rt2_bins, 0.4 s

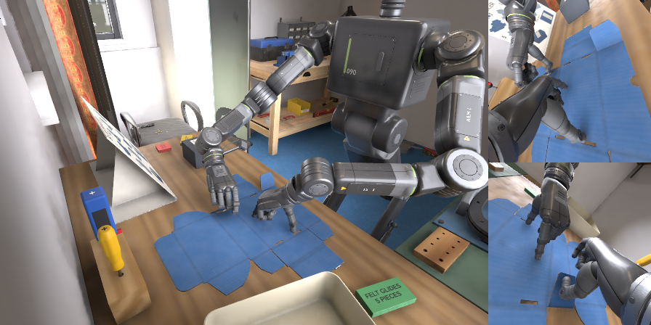R 584 6 37, 9 32 -94, 24 91 33, 29, tips 16 17 107, 16 78 107, 6 44 74, -10 40 66, -21 39 60. L 495 85 12, 1 0 -100, -42 91 0, 74, tips 15 15 121, 15 -106 123, 6 -43 75, -10 -40 66, -21 -39 59. Base. Camera 897 515 553, -50 -70 -51, -82 58 0

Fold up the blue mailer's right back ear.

0 128 128 138 126 129 128 176 128 127 128 128 128 128 128 128 128 128 128 128 128 128 128 128 129 128 128 128 128 96 128 128 128 128 128 128 128 128 128 128 128 128 128 128 128 128 128 128
